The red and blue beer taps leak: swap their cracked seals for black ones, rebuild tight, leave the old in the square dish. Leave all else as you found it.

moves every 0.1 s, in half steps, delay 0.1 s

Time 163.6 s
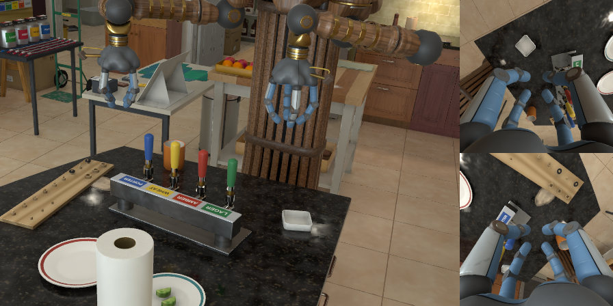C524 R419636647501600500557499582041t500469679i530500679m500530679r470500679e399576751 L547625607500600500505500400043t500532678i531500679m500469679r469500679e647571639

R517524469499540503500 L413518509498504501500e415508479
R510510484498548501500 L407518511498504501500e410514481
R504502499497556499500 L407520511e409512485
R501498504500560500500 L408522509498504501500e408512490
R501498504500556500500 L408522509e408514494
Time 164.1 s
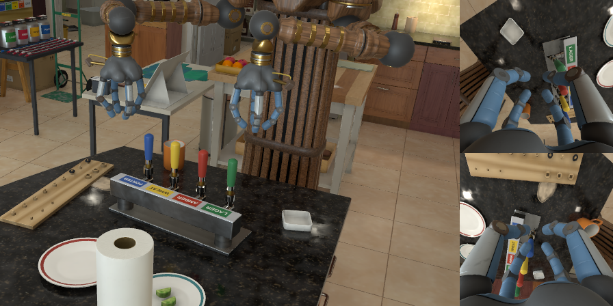C524 R421641641500600500588500548041t500469679i530500679m500530679r470500679e403579744 L522631608501600500502500400043t500532678i531500679m500469679r469500679e625572634

R503496501500538500500 L408524507499504503500e405512497
R503498503500518500500 L411522505
L420518507499502503500
R503498503 L433516507498502501500
L449512504498502501500
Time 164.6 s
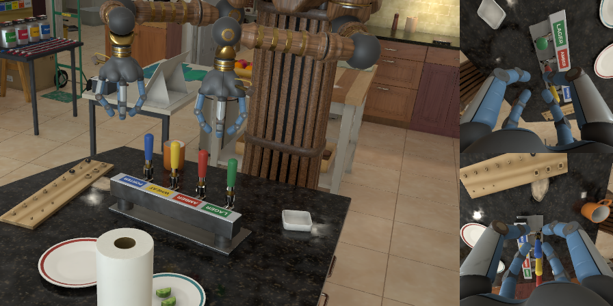C524 R421641641500600500597500525041t500469679i530500679m500530679r470500679e403579744 L497637610501600501499501400043t500532678i531500679m500469679r469500679e601575634

L463510503
L484508503
L499506503e488500502
hold
L504500501
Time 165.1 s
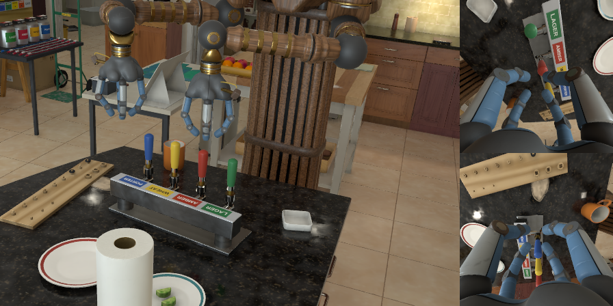C524 R421640641500600500597500525041t500469679i530500679m500530679r470500679e403579744 L490640610501600500498500400043t500532678i531500679m500469679r469500679e591577635

hold
hold
hold
hold
hold
hold
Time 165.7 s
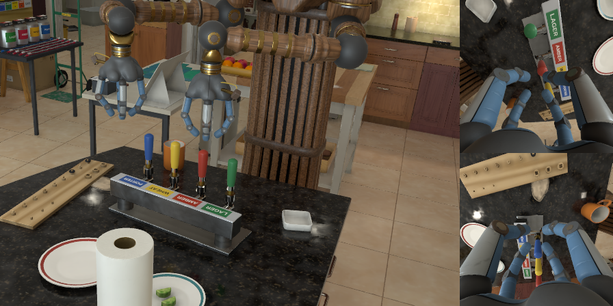C524 R421640641500600500597500525041t500469679i530500679m500530679r470500679e403579744 L490640610500600500498500400043t500532678i531500679m500469679r469500679e592577635

hold
R505496503 L507498502
L508496504
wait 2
R504498501
hold
L502498493
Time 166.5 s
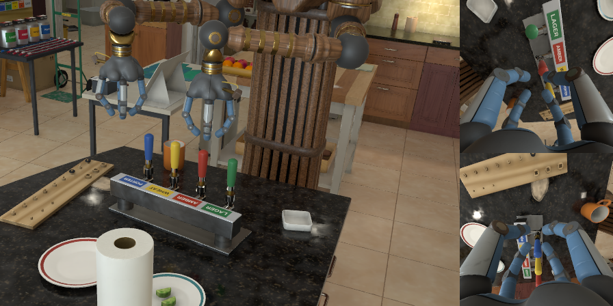C524 R422640641500600500597500525041t500469679i530500679m500530679r470500679e403579744 L490640610500600500498500400043t500532678i531500679m500469679r469500679e592576635

L499498484
L498502480
L497508478
L500520485
L501532496
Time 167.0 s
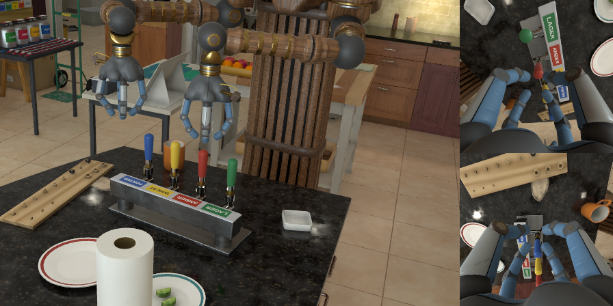C524 R422640641500600500597500525041t500469679i530500679m500530679r470500679e403579744 L489641606500600500498500400043t500532678i531500679m500469679r469500679e590577636

L503542501
L503548501e494524502
L505546503
L504538501
L503530501
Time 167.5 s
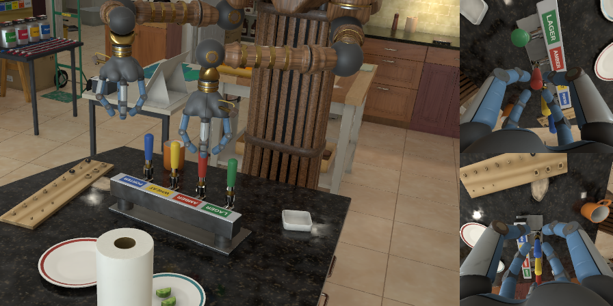C524 R422640641500600500597500525041t500469679i530500679m500530679r470500679e403579744 L489653605501600500498500400043t500532678i531500679m500469679r469500679e589583636

L503522503
L503510503
hold
hold
L504498501
Li499500500m500501500r501500500
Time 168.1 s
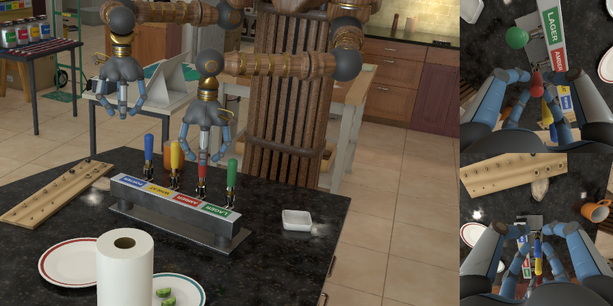C524 R422640641500600500597500525041t500469679i530500679m500530679r470500679e403579744 L489658605500600500498500400043t500532678i531500679m500469679r469500679e589586636

L503498501t500496500i495500500m500505500r505500500
hold
L503498501t500496501i495500500m500506500r505500500
Lt500496501i495500500m500506500r506500500
Lt500495500i495500500m500506500r506500500
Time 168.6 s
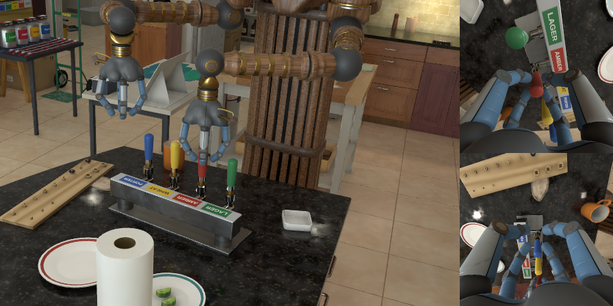C524 R422640641500600500597500525041t500469679i530500679m500530679r470500679e403579744 L489658605500600500498500400035t500528679i526500679m500473679r474500679e589586636

Lt500494500i494500500m500506500r506500500
Lt500494499i494500499m500500499r500500499
Lt500495500i499500500
Lt500496497i492500496m499510495r510499495
Lt500491494i484500491m500520491r520500491
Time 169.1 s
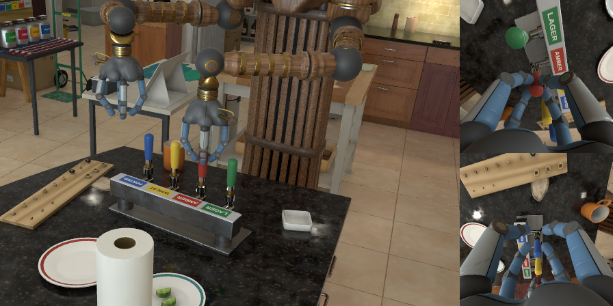C524 R422640641500600500597500525041t500469679i530500679m500530679r470500679e403579744 L489658605500600500498500400026t500521679i522500680m500476680r476500679e589586636

Lt500488493i480500489m500524489r523500489
Lm499521489
L504498501501492502500
L504498501501482502500
L504498501500472500500
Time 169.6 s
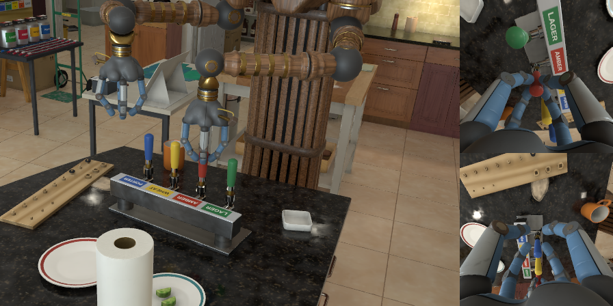C524 R422640641500600500597500525041t500469679i530500679m500530679r470500679e403579744 L489658605500600500501500400022t500521679i521501679m501479679r479501679e590587636

L503498501500464500500
L503498501500456500500
L503498501500448500500t500487493i478497488m496522488r522501488e490502503
L505498503500436500500t500485491i475495485m494525486r524502486
L505498503500424500500t500483490i472493483m491527484r526504485e490498501
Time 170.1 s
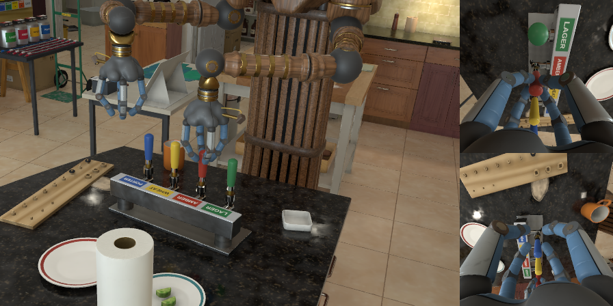C524 R422640641500600500597500525041t500469679i530500679m500530679r470500679e403579744 L489658605500600500537500407022t500520678i521504679m505479679r480498679e590587636

L504498501500414500500r526506484
L503496501500408500500i473491483m489527484
L503496501500408500500t500485492i475491485m490525486r524506486e490506503
L504498501500408500500t500483490i473493483m493527483r527504483
L504498501500406500500i475496484m497528483r528502483e488502502
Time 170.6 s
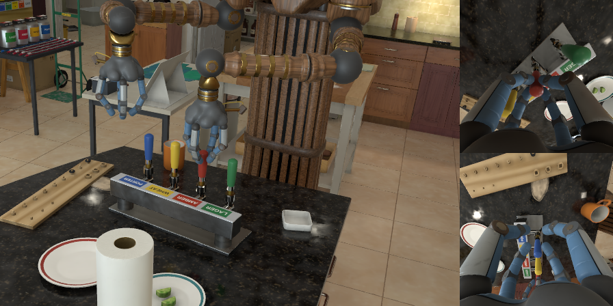C524 R422640641500600500597500525041t500469679i530500679m500530679r470500679e403579744 L489658605500600500593500462022t500520678i520500678m500478679r478501679e590588636

L504498501500406500500i476497485
L504498501500408500500m500528484r529500483
L504498501500408500500e490508503
L504498501500408500500
L504498501500408500500e486506502
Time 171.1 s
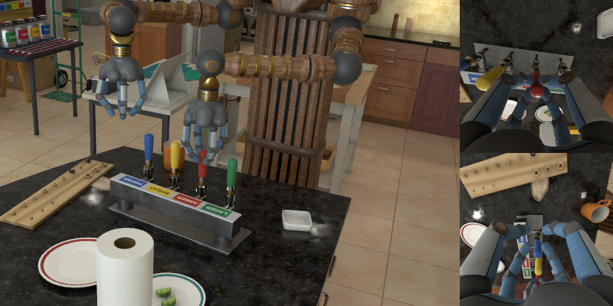C524 R422640641500600500597500525041t500469679i530500679m500530679r470500679e403579744 L489658605500600500587500548022t500520678i519499678m498478679r478501680e590589636

L504498501500408500500
L504498501500408500500e490506503
L504498501501408502500t500484491i476498486m500528483r529499483
L504498501501408502500e490506501
L504498501500408500500
